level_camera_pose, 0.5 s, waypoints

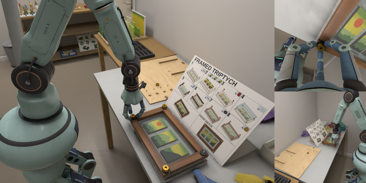R -27 602 646, 0 100 0, 41 0 -91, 28, tips 0 -22 146, 19 11 147, -19 11 147. Base. Camera 1478, 0 59 81, 100 1 0
R493651411500600500541500409028t500500500i500500500m500500500 B500500500

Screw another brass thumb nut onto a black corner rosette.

R493651411500600500600500495028
